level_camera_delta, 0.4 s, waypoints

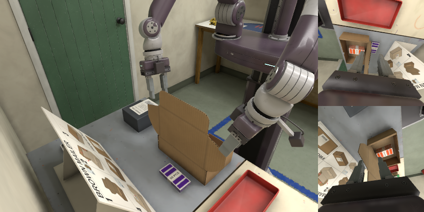R -14 403 661, 10 95 -29, 90 4 44, 41. L 176 411 402, -28 94 20, -75 -9 -66, 41. Base. Camera 643, -2 57 82, 100 3 0

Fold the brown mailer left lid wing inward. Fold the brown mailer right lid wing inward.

R452504504493470503500 L500500500 B500500500
